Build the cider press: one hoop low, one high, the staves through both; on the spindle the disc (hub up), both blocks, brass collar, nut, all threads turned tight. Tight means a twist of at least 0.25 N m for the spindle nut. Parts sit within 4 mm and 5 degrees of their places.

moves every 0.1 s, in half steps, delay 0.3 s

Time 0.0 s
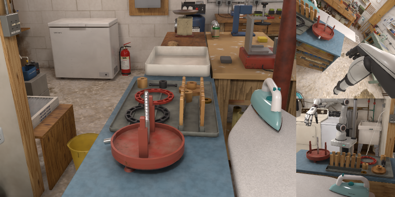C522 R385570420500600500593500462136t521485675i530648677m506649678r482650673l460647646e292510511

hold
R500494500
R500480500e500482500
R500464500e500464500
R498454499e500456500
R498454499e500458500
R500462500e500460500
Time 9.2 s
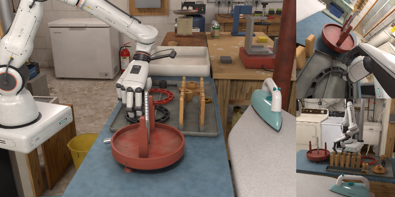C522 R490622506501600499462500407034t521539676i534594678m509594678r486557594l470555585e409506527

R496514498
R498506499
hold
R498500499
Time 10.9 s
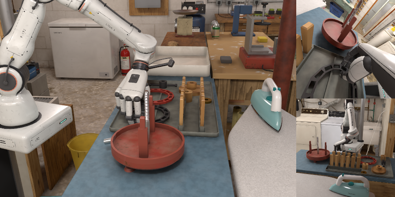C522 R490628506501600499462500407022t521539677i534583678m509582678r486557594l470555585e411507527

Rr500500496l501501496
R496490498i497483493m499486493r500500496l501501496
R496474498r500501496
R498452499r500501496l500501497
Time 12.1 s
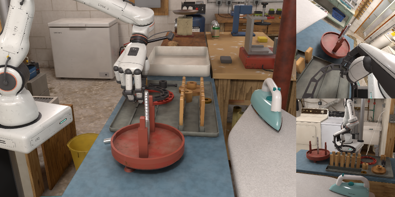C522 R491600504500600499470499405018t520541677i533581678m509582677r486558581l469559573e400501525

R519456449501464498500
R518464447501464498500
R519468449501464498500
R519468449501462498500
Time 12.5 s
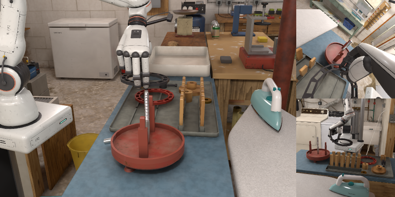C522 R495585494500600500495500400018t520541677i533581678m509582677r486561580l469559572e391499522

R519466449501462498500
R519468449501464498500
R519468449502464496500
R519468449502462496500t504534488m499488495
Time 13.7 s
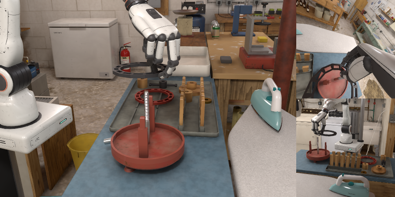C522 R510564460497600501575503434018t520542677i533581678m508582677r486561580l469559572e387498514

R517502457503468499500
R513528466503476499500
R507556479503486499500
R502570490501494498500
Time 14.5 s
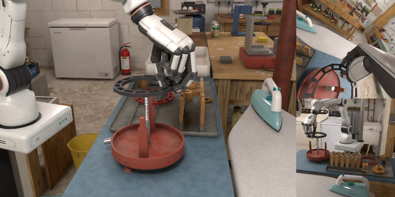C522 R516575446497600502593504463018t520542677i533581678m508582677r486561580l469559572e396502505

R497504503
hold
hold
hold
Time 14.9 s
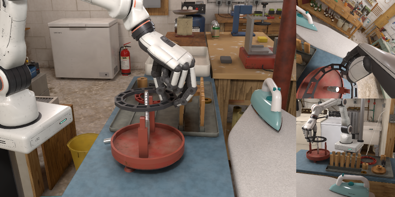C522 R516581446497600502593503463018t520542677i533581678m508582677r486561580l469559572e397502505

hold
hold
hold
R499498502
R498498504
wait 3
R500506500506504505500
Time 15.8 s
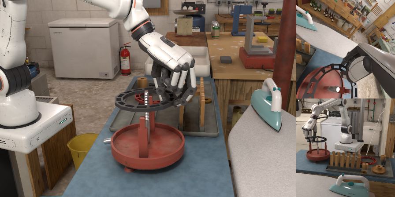C522 R516581447497600502593503463018t520542677i533581678m508582677r486561580l469559572e397502505

R502516501510506507500
R502524501
R499522502504502502500
R497526501
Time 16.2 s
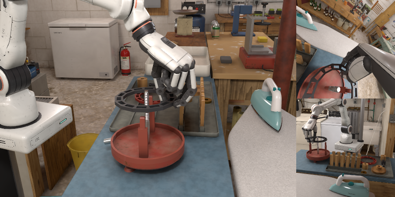C522 R517583447495600506592507461018t520542677i533581678m508582677r486561580l469559572e399503504

R498532499500500500500
R497534501
R497528501
R499514502
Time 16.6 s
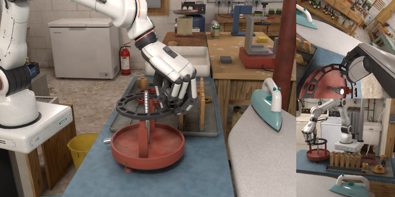C522 R517590447494600507591508460018t520542677i533581678m508582677r486561580l469559572e400503503

R497502501
hold
hold
hold
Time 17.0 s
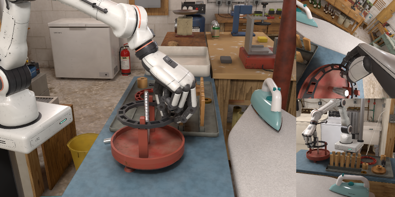C522 R517594447495600507591508460018t520542677i533581678m508582677r486561580l469559572e401504502

R497502501
R497508501
R498512499499500502500
R498512499
R497508501500500500500
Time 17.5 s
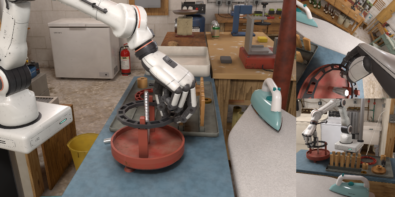C522 R517595447495600507591508460018t520542677i533581678m508582677r486561580l469559572e401504502

hold
hold
hold
hold
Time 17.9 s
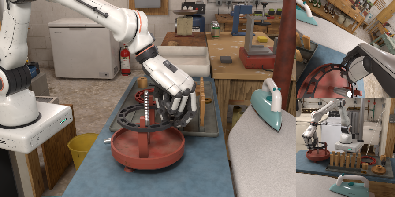C522 R517598447494600506591508460018t520542677i533581678m508582677r486561580l469559572e401504502

R497524501
R497550501
R500564500
R497562501
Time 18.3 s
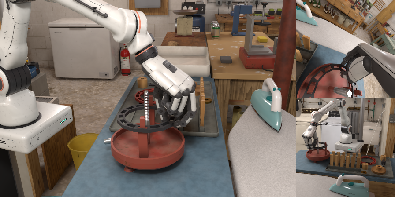C522 R517598447495600506591507460018t520542677i533581678m508582677r486561580l469559572e401504502

R497546501
R497526501498500499500t504526492i498487495m500491496
R497510501t501509498i499496499m500497499
Rt500499500i500501500m500501500
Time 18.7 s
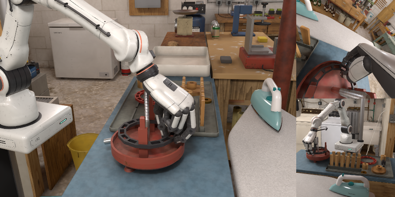C522 R517613447494600506591508460018t520542677i533581678m508582677r486561580l469559572e405506500

Rt500499500i500502500
Rt500499500i500502500m500502500
Rt500499500i500502500m500502500
Rt500496500i500506500m500507500r500499502l500499502
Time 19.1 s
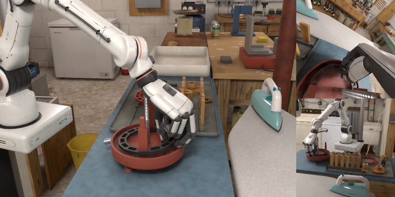C522 R517614447495600505591507460023t520539677i534583678m508584677r486561580l469559572e405506500

Rt501499500i500508500r500500505
Rt501502500m500505501r500498505l501497507
R498498499t501504500i500506501m501505502r500495506l501499504
Ri500506501m501506502r500497506l502497505
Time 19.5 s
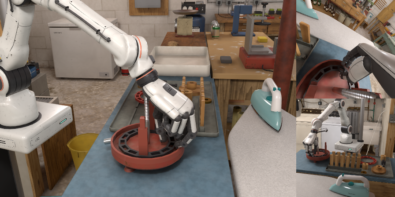C522 R517614447495600506591507460029t520537677i533587678m508588677r486560582l468558574e405506500

Rr500498505l501498504
Ri501506501m501507502
R498500499i501507501r500500503l500500502
Rm501508502l500501502
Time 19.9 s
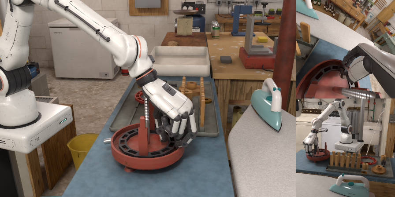C522 R516614447495600506591507460027t521541677i533589677m509589677r486556590l470555581e405506500

Rr500501502
Ri501506502m500507502r500501502l501501502
R503500499i501506502m500507502
Rm500508502
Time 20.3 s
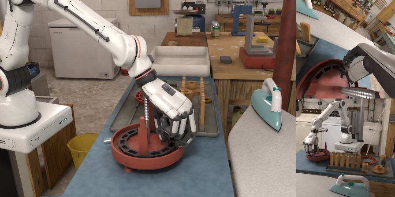C522 R516614448495600506591507460029t521541677i533591677m509591677r486557593l470555584e405506500

R503496499
R505480498i501507501
R511456496i501507501m500508502
R519436491i501502500m500500501
R527424488i500496500m500495499
R518428499500502500500i499495500m500494499
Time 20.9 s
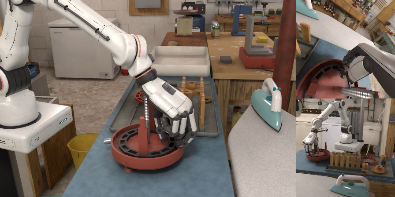C522 R517612447495600506591507460034t521541677i534595679m509596679r486557594l470556585e405506500

R503436517500508500500t500498500i499498500m500498499
R491458544500518500500i500500499
R484484568498526499500
R481502584498532499500
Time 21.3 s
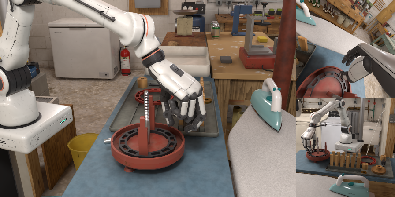C522 R522596446495600506591507459031t521541677i534594679m509593679r486557594l470556585e404505502

R481506595497536501500
R480508596497536501500
R481508595497536501500
R479508594498536504500
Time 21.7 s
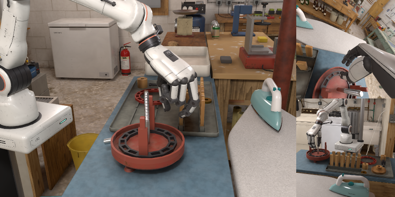C522 R518593462497600506580506440034t521539677i534594678m509594678r486557594l470556585e396501511

R480510596498536504500
R480510596499536502500
R479510598499536502500
R478510596501536503500
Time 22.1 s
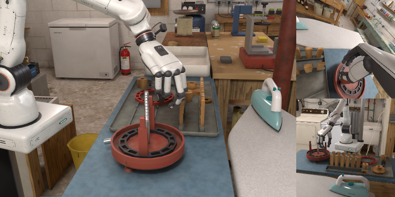C522 R514595482499600504560504420034t521539677i534594678m509594678r486557594l470556585e392499518

R479512594500536504500
R479512598500536504500
R479512598501536503500
R481510595501536503500
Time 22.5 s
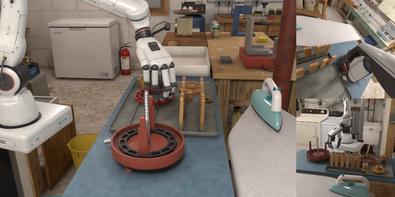C522 R509597502501600503535503407034t521539677i534594678m509594678r486557594l470556585e395500523

R480510596500536504500
R478512596500536504500
R478512596501536503500
R479514594501536503500
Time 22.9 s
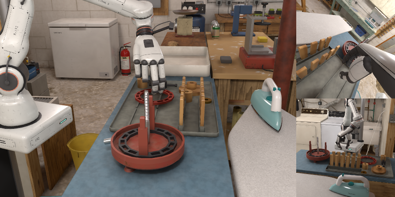C522 R505598523502600501508501400034t521539677i534594678m509594678r486557594l470556585e402503530

R480520592501536503500
R483540576503528503500
R485556561504522502500
R491566538504514502500
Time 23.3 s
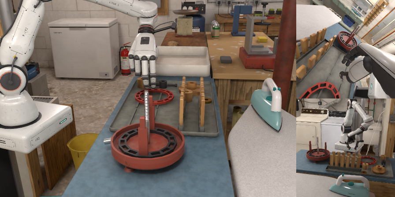C522 R501600541502600499483499401034t521539677i534594678m509594678r486557594l470556585e409507537

R493566519504508502500
R495554506
R497532501502500501500
R498514499
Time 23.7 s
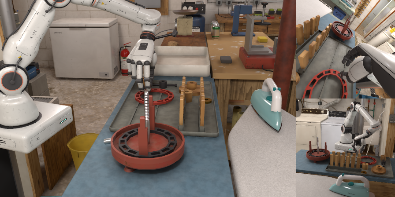C522 R499613555501600498466499406034t521539677i534594678m509594678r486557594l470556585e418514545

hold
R496498498
hold
hold
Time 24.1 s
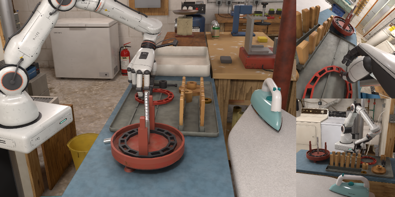C522 R498620555500600499465499406034t521539677i534594678m509594678r486557594l470556585e419516546

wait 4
R499498497
hold
hold
hold
R498518499
R498536499
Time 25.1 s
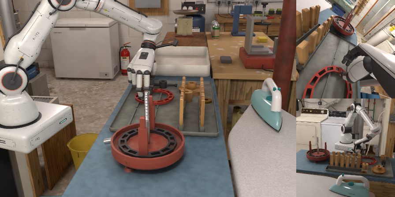C522 R498619555500600499465500406034t521539677i534594678m509594678r486557594l470556585e419515546

R498536499
R498524499
R496516498
R496514498
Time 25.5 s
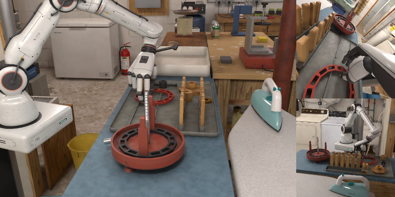C522 R499625555500600499465499406034t521539677i534594678m509594678r486557594l470556585e421517547

hold
hold
R498502499t500506500i500496500m500494500
hold
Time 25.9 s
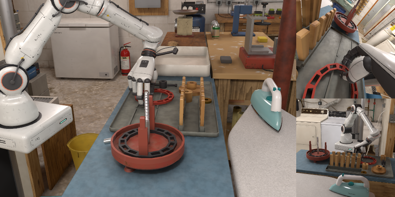C522 R498628555501600499465500406034t521539677i534594678m509594678r486557594l470556585e422518547

Rt501506499i500495500m500494499
Rt501508499i500495500m500494499
Ri500495500m500495500
Rt500502500i499495500m500496500
Rt500500499i499495500m500501500
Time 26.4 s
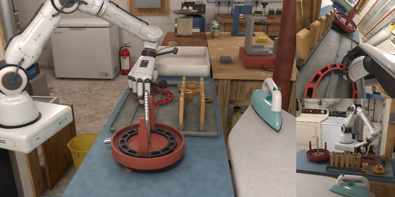C522 R499628556501600500465500406025t521542677i534589678m509587678r486557594l470556585e422518547

Rt500503499i499500500m500499499
Rt501516496i499496498m499494497r500500498l500500498
Rt503528492i499491496m499488495r500500496l500500496
Rt504535488i498485495m499485494r500500496l501500496
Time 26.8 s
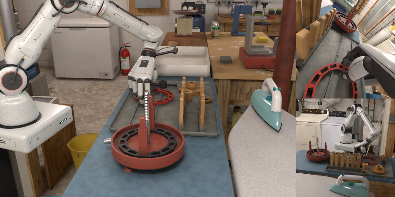C522 R499628555501600500465500406021t521542677i533584678m509585678r486557594l470556585e422518547

Rr500500496l501501496
R495492496m499485493r500500496l501501496
R495476496r500500496
R497452497r500501496l500501497
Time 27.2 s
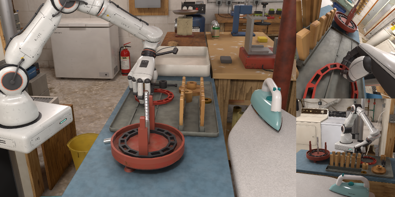C522 R499628556501600500465500406017t521545677i534583678m509583678r486557589l470556580e422518547

R497434492r499501496l500501497
R495428472
R493434444m499486494r499501496l500501497
R490438421
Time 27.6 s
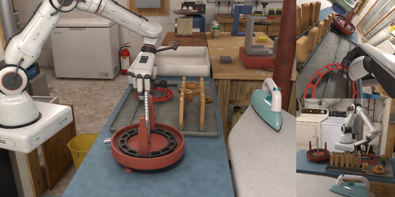C522 R498620554501600499465499406017t521545677i534583678m509583677r486558584l470558576e419515545

R488444406
R488448400r500502499l500501499
R488450400
R488450400500502500500
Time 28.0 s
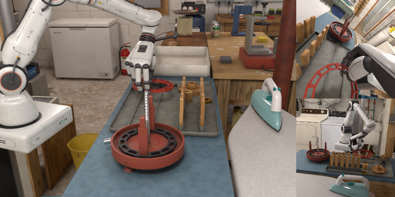C522 R497606539501600500465500406017t521545677i534583678m509583677r486558581l469559573e412508537

R488450398r500502499
R488448398501500498500
R488448398
R486450401
